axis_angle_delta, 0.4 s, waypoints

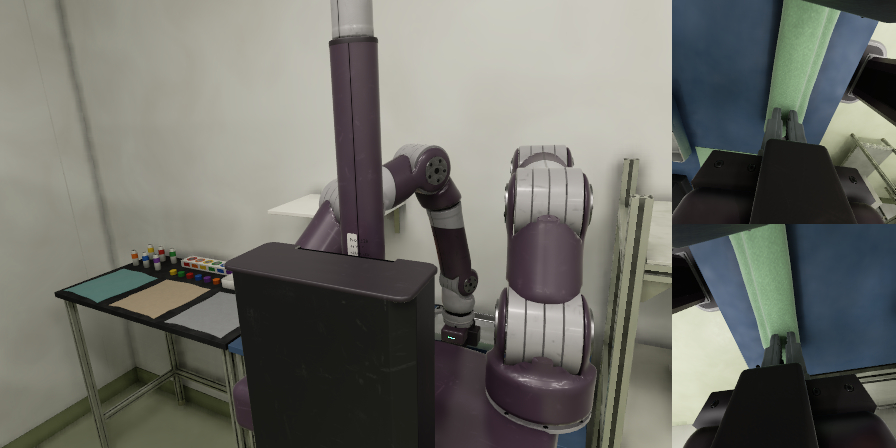R 380 -136 867, 1 0 -100, 100 -1 1, 10. L 380 6 867, 0 0 -100, -100 0 0, 10. Base. Camera -503 -240 1480, 82 51 -27, 51 -86 -6

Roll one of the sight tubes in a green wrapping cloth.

right position: 1.3 0.1 0.0; rotation: 0.10 0.98 0.15 0.7
left position: 1.2 0.0 -0.2; rotation: -0.22 -0.97 -0.10 0.2
base: 0.0 0.0 0.0
